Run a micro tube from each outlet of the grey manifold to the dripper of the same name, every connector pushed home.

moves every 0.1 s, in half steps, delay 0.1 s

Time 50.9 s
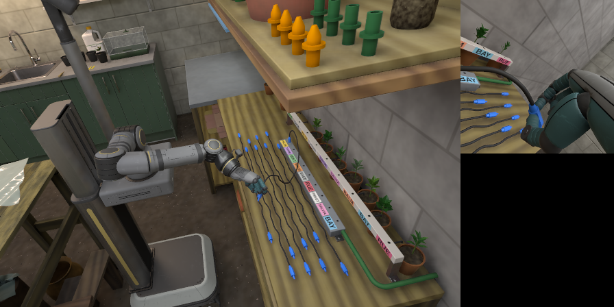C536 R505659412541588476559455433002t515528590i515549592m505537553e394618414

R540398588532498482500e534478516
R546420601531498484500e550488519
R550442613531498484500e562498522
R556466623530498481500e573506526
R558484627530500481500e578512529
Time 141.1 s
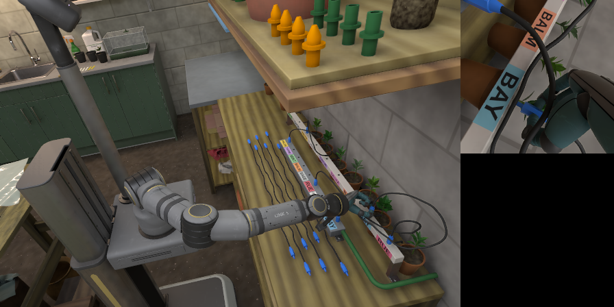C536 R586670392586541468537494593001t514529590i516548592m505538552e464632360

R496520502
R496518502
hold
hold
hold
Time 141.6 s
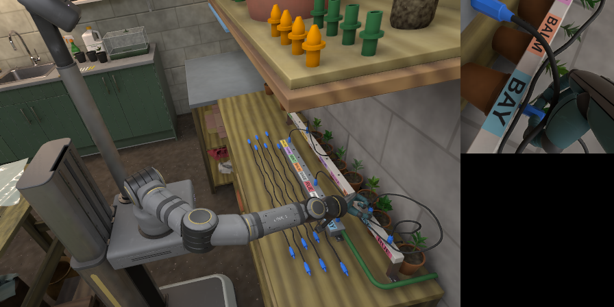C536 R585672392586540468537494593001t512529590i516548592m505538552e464636360

hold
R501506498t505519488
R501504498t504512493i502488492m500499503
R501502498t503500500i500501498m500499507
R501500498t502493501i499508500m500500507
R499498502t501492501i498509500m500499506
R497494505502500501500t501492501i498508500m500500504
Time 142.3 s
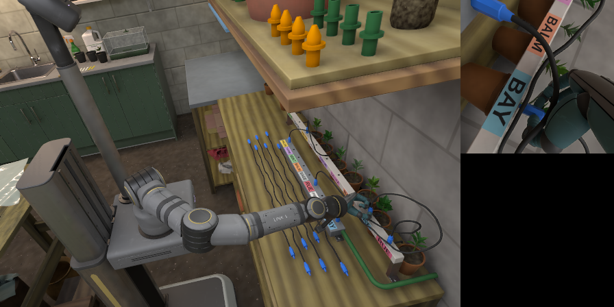C536 R585672392586541468537494593004t514528590i516551591m505537558e464636360

Rt500497500i499503500
hold
Rt500501499i500499500
Ri500499500
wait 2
R501494506508494514500t500504500i500495500
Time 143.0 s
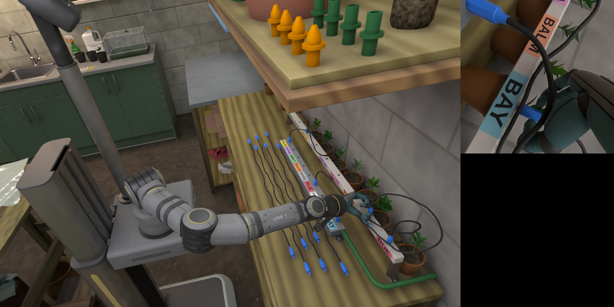C536 R585672393585541468538493592013t514522590i514557592m505537562e463635359

R505480503516490524500e530364570
R509468494515492521500t500504500i500495500e527368575
R507464488t500498500i501495500
Ri501495500
R503488495i501495500
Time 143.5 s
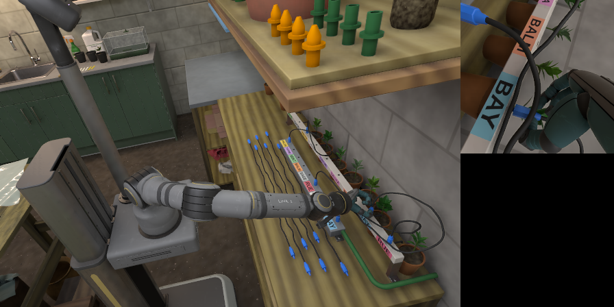C536 R586669393582552476534490594007t514525590i515552592m505537562e467618368

Ri500495500
Ri500495500
hold
Rt500504499i500498498
R498506499t501507498i501495496m500500498
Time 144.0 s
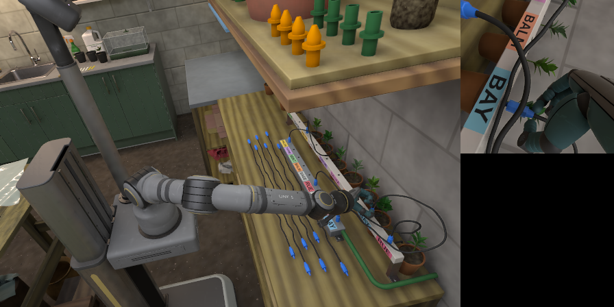C536 R586668393582553476534490593006t514522590i516545592m505537562e468616370

R498512499t501511497i502492495m500500497
R499516497t501509497
R499520497t501508497i501492496m500500497
R499526497t502509496i502492496
R499532497m500500497
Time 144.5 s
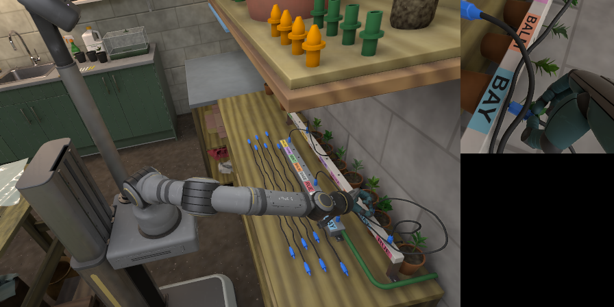C536 R586669393582552476534490593000t514527590i516543590m506537559e468617369

R501534498t501506497i500495498
R504534498t501504499i500497500m500500498
R506534499
Rt506504500i500499502m500500501
hold
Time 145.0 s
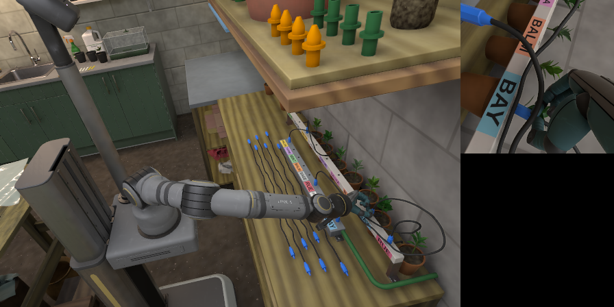C536 R585671393582552476534490594000t508529588i517537587m506537555e468618368

hold
hold
R507514497
R506508499
R506506499
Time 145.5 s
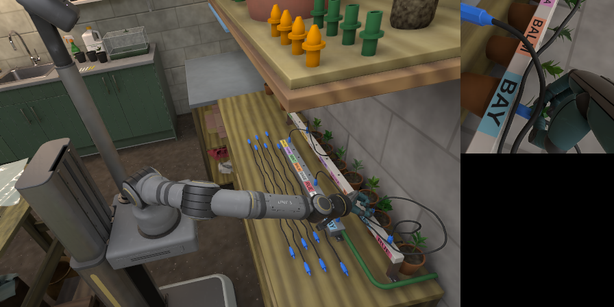C536 R585671393582552476534490594000t508531588i517535586m506537557e468619368

Rt507503501i500501502m500500501
hold
hold
Ri500500502
Rt506503500
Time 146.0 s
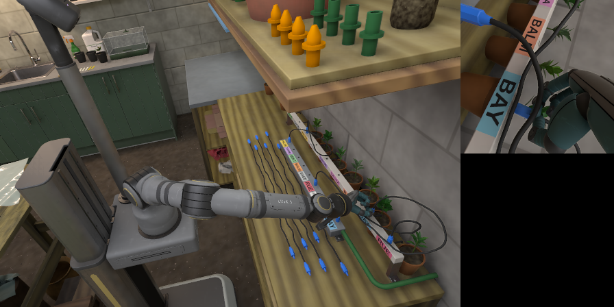C536 R585671393582552476534490594000t509532588i517535587m506537558e467618368

hold
hold
hold
hold
hold
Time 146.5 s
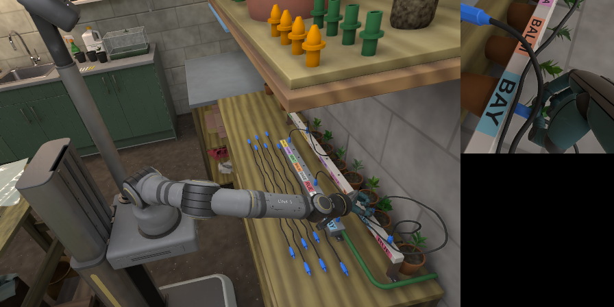C536 R585671393582552476534490594000t509532589i517535587m506537558e467618368

hold
R506506499
R506504499t506501501i500503502m500500501
R506502499t505495502i499511504m500500503
Rt504491502i498519504m500500504
R502506501t504490502i497521504m500500504
R496512502t505491502i497520503
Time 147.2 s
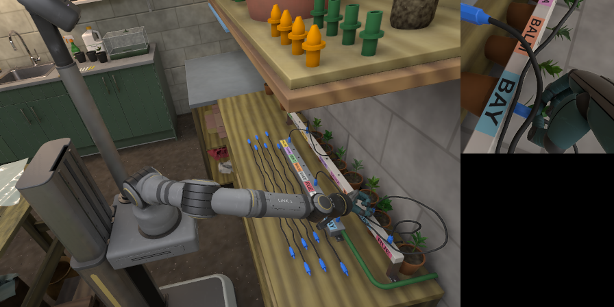C536 R585670393582552476534490594000t510530589i517542588m506537560e467617369

Rt505494501i498509501
Rt502498500i499502500
Ri500498500
hold
hold
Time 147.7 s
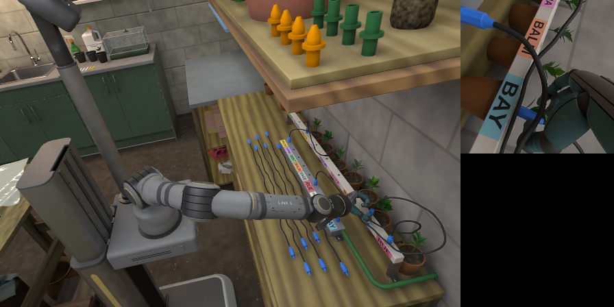C536 R585672393582553476534490593013t515521590i514558591m506537563e467619368

Ri500499500
Rt500502500i500497500
R503490495t500505500i500495500
R505482491502500501500
R508478491i500495500
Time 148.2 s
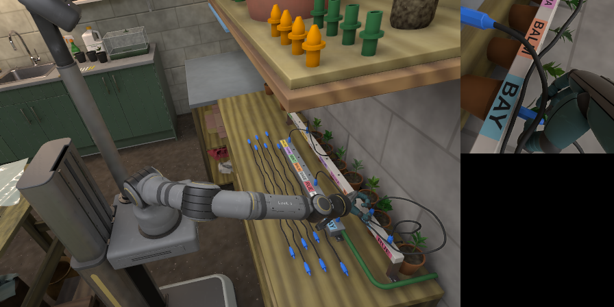C536 R585672393582553476534490593010t514523590i514555592m506537563e467618368

R508480495t500502500i500495500
Ri501495500
Rt500502500i501495500
R501498498t500502500i501495500
Rt500503500i500495500
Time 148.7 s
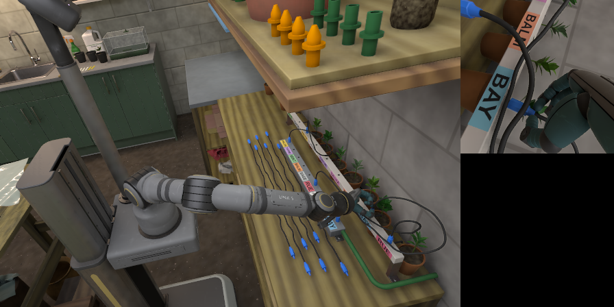C536 R586668392581553476534489593002t515527590i516548592m506537563e468615370

Rt500504500i500498500
Rt500504500i500501500
Rt500502498i500497498
Rt501503498i501494497m500500498
Rt501503498m500500497
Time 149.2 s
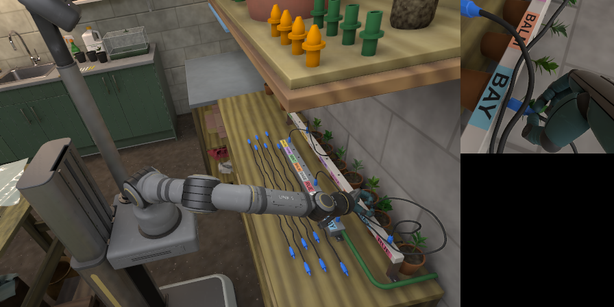C536 R586668392581553476534489593000t514530591i516546592m506537563e468615370

Rt501504498i501494497
Rt500506497i501494496m500500497
Ri501494497
Rt501504498i501495497m500500497
hold
Rm500500497
R501502498
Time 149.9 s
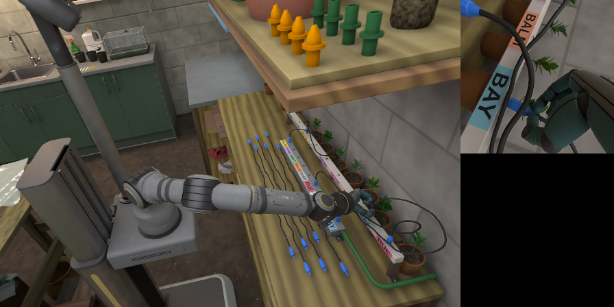C536 R586668392581553476534489593000t515529591i516545592m506537557e468615370

hold
Rm500501498
Rt500505498i501494497
Rt501506497i502493496
Rt501507496i502492495m500500499
Rt501508496i501491495
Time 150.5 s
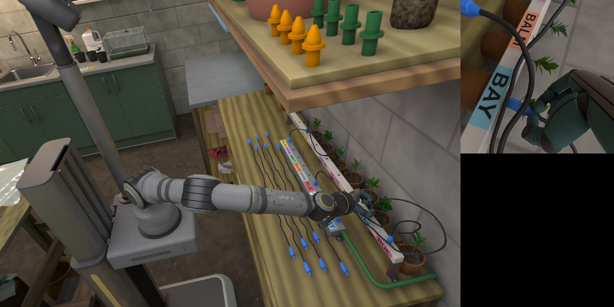C536 R586668392581553476534489593000t515529591i516545592m506538554e468615370

R500506500t501510495i499489493
R500512500
R499516502
R499520502
R499524502
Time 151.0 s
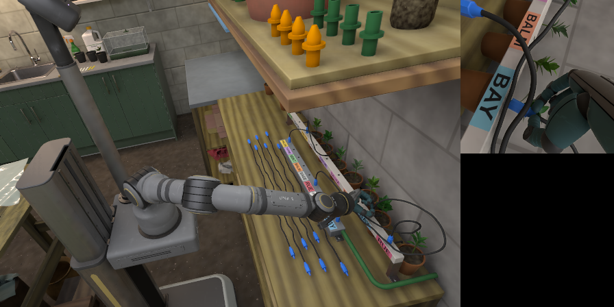C536 R586669392582553476534489593000t512529590i516545592m506538553e468616370

R499530502
R502534501
R501538498
hold
hold
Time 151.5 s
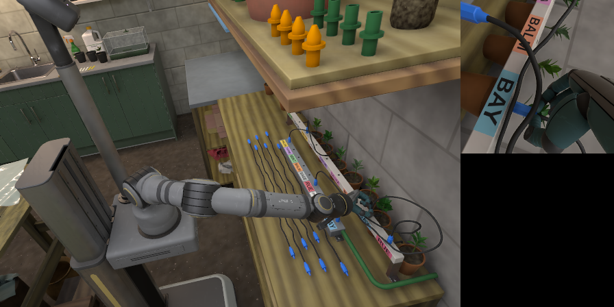C536 R585670393582552477534489593000t512530590i516545592m506538553e468618369

R505530496
hold
hold
R504514498i502489494
R504500500t503505498i501495497m500499502
R504496500t503498500i500504499m500499506
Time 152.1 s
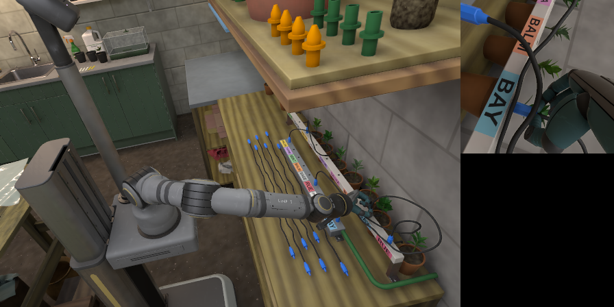C536 R585670393582553476534489593000t512530589i516546592m506538553e468618369

Rt502493501i498509500
R499496502t502492501i499510500m499500505
R490494505t501493501m499500505
R476492509t500498500
R462486512
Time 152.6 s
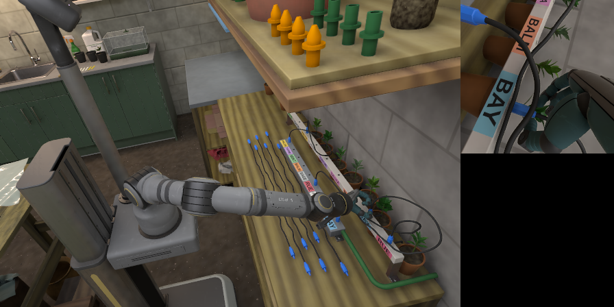C536 R585670393581553476534489593011t515522590i515556591m505536561e467616369

R443470517504500509500
R428456517507500519500
R441460513507500519500
hold
hold
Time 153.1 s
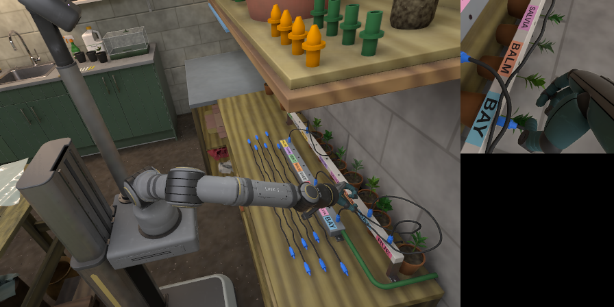C536 R574664396577560478535489593011t514523590i515556591m505536562e460606367

R496498500
hold
hold
hold
R501500503
R503498511503500499500
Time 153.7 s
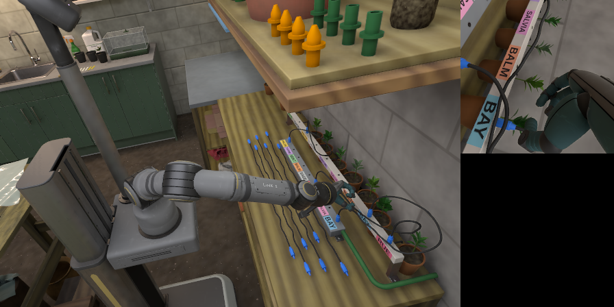C536 R573663396576561478535489593011t514523590i515556591m505536562e459603369

R503494525507500500500
R503488542513498501500
R502482558518496502500e508496517
R503476575522496502500e511494523
R504470589528496501500e514494527
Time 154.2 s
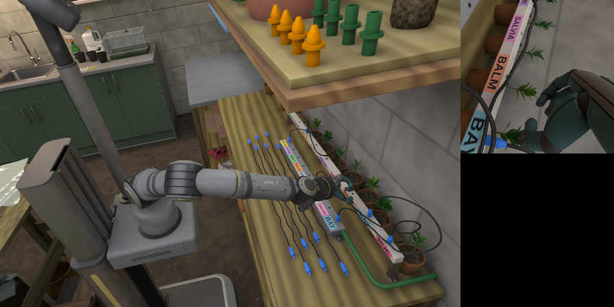C536 R573662403576563484534482592011t514523590i515556591m505536562e460603370

R503464603534496502500e517494529
R502460616538496502500e517492534
R499454628542496505500e519492538
R494448635546496505500e519492542
R490444642548498506500e518492546
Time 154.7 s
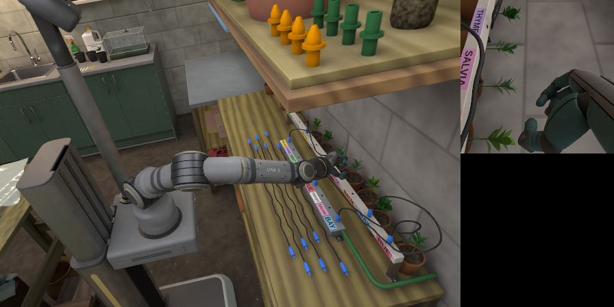C536 R574654426575566501533461586011t514523590i515556591m505536562e463602376

R487440644551500508500e516490550
R483438647553502509500e516490554
R477438648555504513500e515490556
R472440645555506517500e513490559
R467444642555508522500e510490560
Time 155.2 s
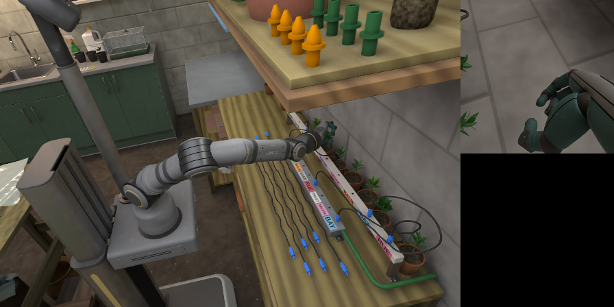C536 R571642456572565525536435567011t514523590i515556591m505536562e467600386

R461452636553510525500e506488562
R455460630550514529500e503488563
R449472626546516533500e501488564
R443482620541516537500e497490562
R434494615537516544500e495490562
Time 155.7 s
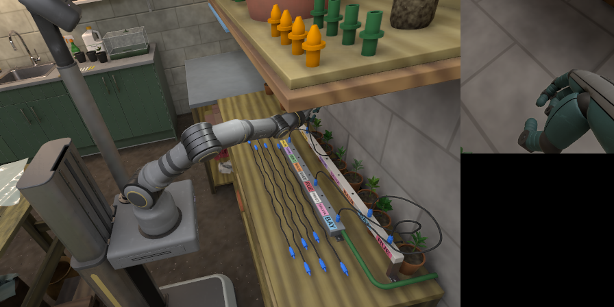C536 R563634484563565542553424538011t514523590i515556591m505536562e468597398

R424506608532514548500e491490560
R415516605527514552500e488488558
R406526600521512553500e487490555
R399532593516510554500e484490553
R391538586511506554500e481490550
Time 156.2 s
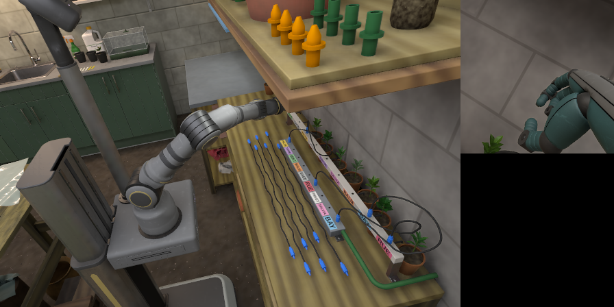C536 R547636506544573551578440518011t514523590i515556591m505536562e467595410

R386540578507504554500e481490547
R382538570504502551500e481490542
R381538563500500549500e481490538
R383536557500498547500e482492533
R388532549497498543500e483494532
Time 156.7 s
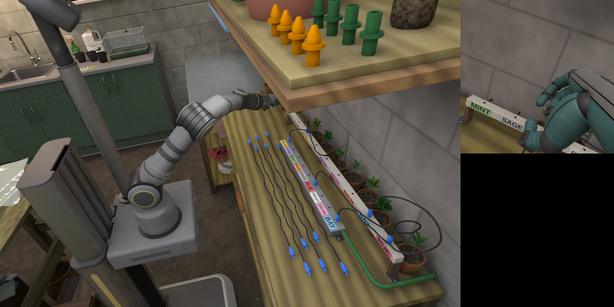C536 R523644522518582554595470513011t514523590i515556591m505536562e464594419

R398526540498496538500e484494526
R407522532496496533500e486496522
R422518525497496528500e490496517
R437514518498496522500e492498514
R455508512497496517500e494498510
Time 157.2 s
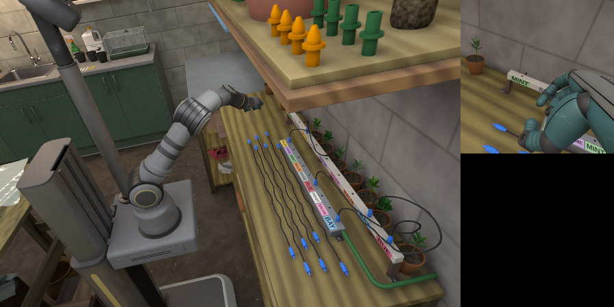C536 R504650530497585553599494516011t514523590i515556591m505536562e461592425

R472504507
hold
hold
hold
hold
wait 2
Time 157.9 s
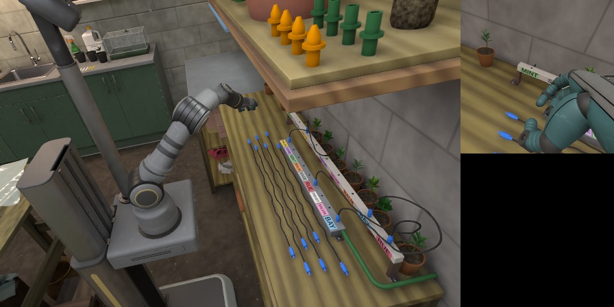C536 R499650531491585552599500517011t514523590i515556591m505536562e460592426

R502498497
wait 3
R502542497502500501500
R502586497
R499624497
R499638497
R498640499
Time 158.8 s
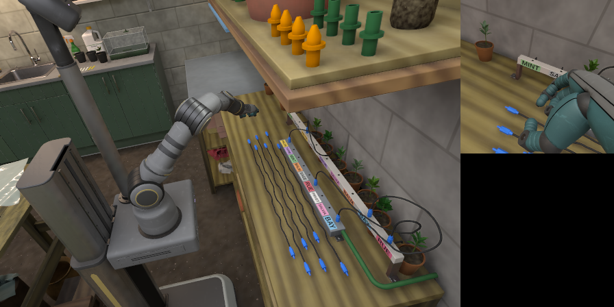C536 R499661531491585552599500517011t514523590i515556591m505536562e461595428

R498634499
R498616499e527560528
R499594497
R499560497
hold
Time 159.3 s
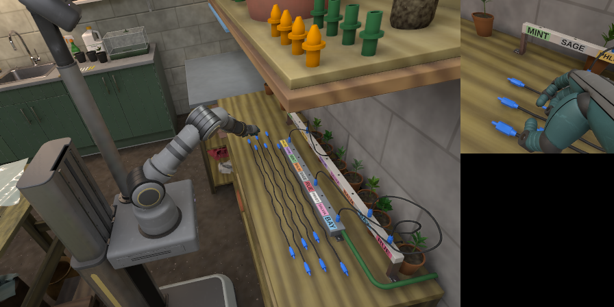C536 R499686531491585552599500517011t514523590i515556591m505536562e466605435

hold
hold
hold
hold
R498512515
R493526534500502500500
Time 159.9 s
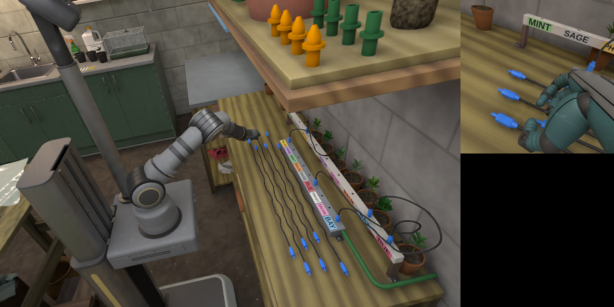C536 R499690531491585552599500517011t514523590i515556591m505536562e467608436

R490542543
R491548541
R494546529
R497540517
R499526506
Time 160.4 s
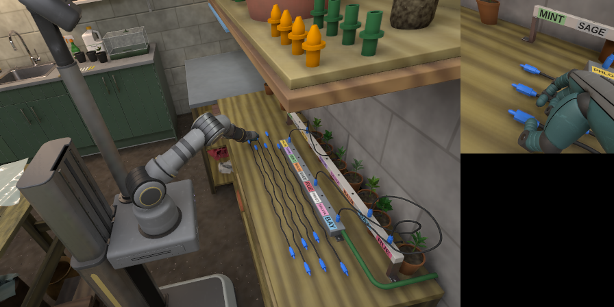C536 R497698538491585552599500516011t514523590i515556591m505536562e466616442

hold
hold
hold
hold
Rt500504500i500496500
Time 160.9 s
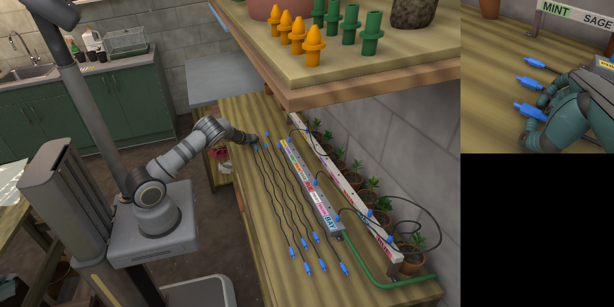C536 R497701539491585552599500516011t514523590i515556591m505536562e466618444

R500498500502500501500
Ri500496500
Rt500502500i500496500
Rt500502500i500496500
Ri500495500
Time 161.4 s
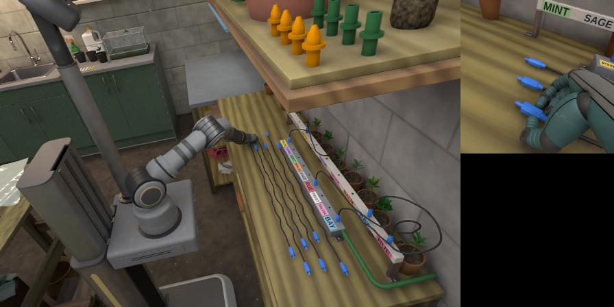C536 R497701540491584553599500516005t514527590i515552591m505536562e466619444

Rt500498500i500499500
R501496498t501505497i501493496m500500499
R501480498498498496500t502514492i503487491m500500497
R502460497495496492500t503519489i504484488
R502442492486490484500i503485490m500500497
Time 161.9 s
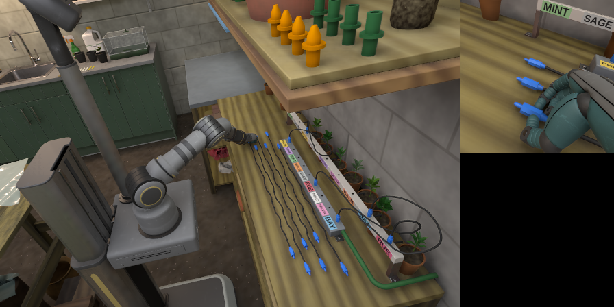C536 R497700540491585553599500516002t514528589i515549590m505536561e466618444

R505430484479484477500t503519490i504483490m500500497
R508428475472480473500i504483489
R513430463469476470500m500500497
R517438454468476468500t502515492i503486491
R520444444466476467500t501510495i502489494m500500497
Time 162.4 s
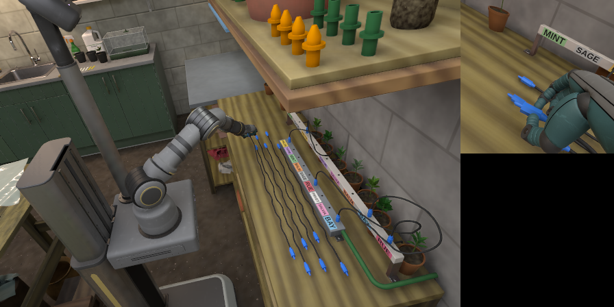C536 R499688536499592540596489527001t515529590i515549591m505536557e463608442

R521454440466478467500t501508496i502492495
R522460434466478467500m500500498e486454466
R520470430468478468500m500501498
R517478426468476468500
R516486425469476467500
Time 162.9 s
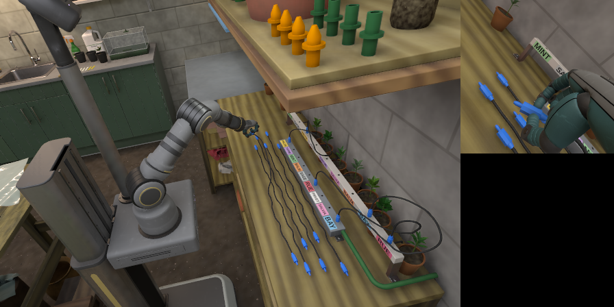C536 R503679524516597519586477546001t515529590i516549591m505537553e459598436

R517492423469476467500t501509496i501490495
R524498426468476468500t501509495
R535500432468476468500t501510495i501490494
R547502442468478468500
R558502451466478467500i501489494
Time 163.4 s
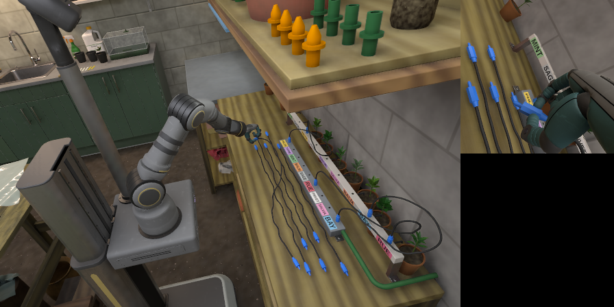C536 R507678509536593502570472565002t515529590i516549591m505537552e456591430

R565504463466478467500t502511494
R571504473466476467500i503489493
R575506481469476467500t502512494
R578506484469476467500i503488493
R578506484469478467500t502514492i503486491
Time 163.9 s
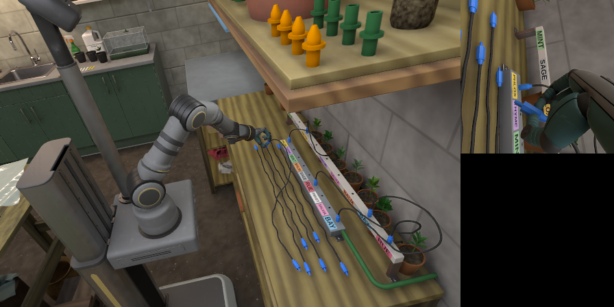C536 R521678501556582488552476582002t515529590i515549591m505537552e457592430

R576508483469478467500t502516491i503485490
R574510482468476468500t502517490i504484489
R575512481468476468500t502518489i503483488
R575514478469476467500i504483488e532536498
R572518474469476467500
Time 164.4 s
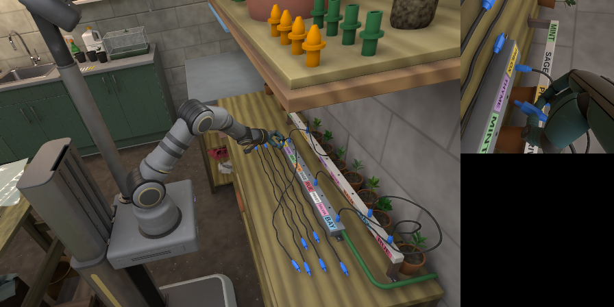C536 R537679497575564483534486593002t515529590i515549591m505537552e462598432

R569518472471480471500
R562518472475482475500
R543512480484488483500
hold
hold
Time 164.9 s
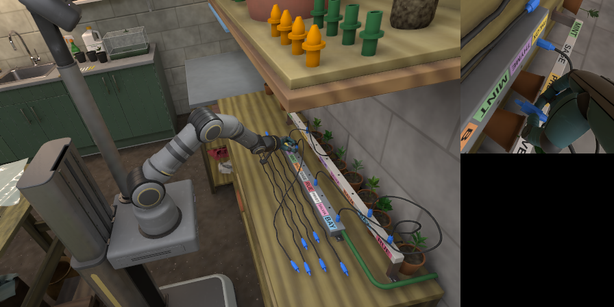C536 R550682493587546483519499598001t515529590i515549591m505537552e467605431

hold
hold
hold
hold
hold
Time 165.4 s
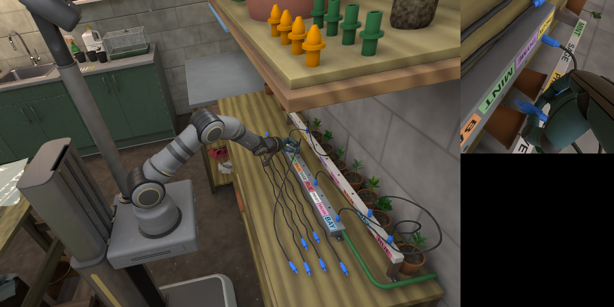C536 R551683492588544484518500598001t515529590i515549591m505537552e468605431

hold
hold
hold
hold
hold
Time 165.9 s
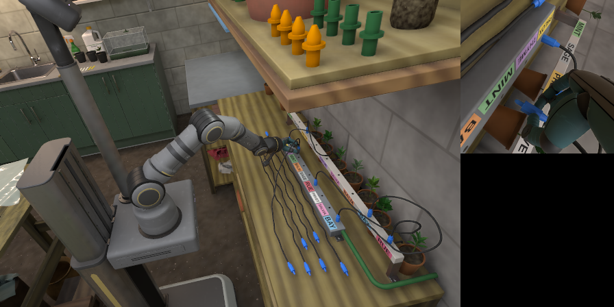C536 R551683492588544484518500598001t515529590i515549591m505537552e468605431

hold
hold
hold
hold
hold
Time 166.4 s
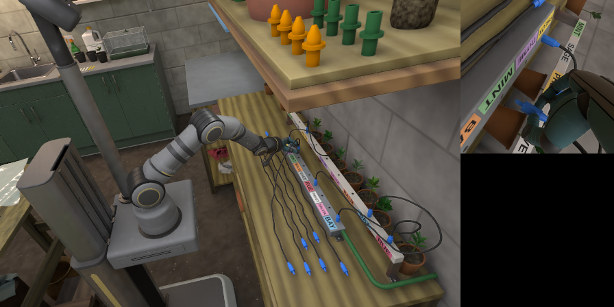C536 R551683492588544484518500598001t515529590i515549591m505537552e468605431

hold
R504508498500500496500
R507516497500500493500
R507520497
R504520498
R501516498
R499516497
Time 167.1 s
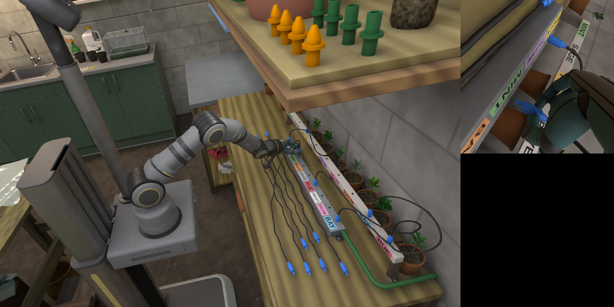C536 R552685492590541484518500598001t515529590i515549591m505537552e469608432

R497518498
R497520498
R497518498
hold
hold
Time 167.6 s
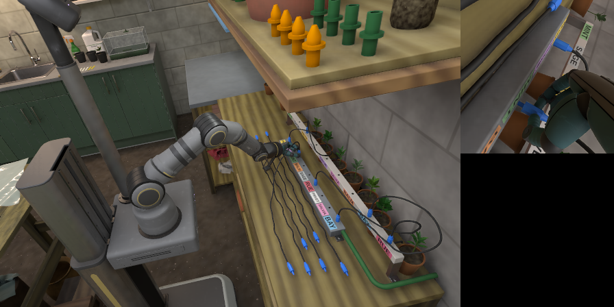C536 R551688492590541484518499598001t514529590i515549591m505537552e470610433

hold
R501512498502498504500
R500516496506498509500t505521487i505479484
R501520494508500510500t505522486i505479483
R501522494510500511500
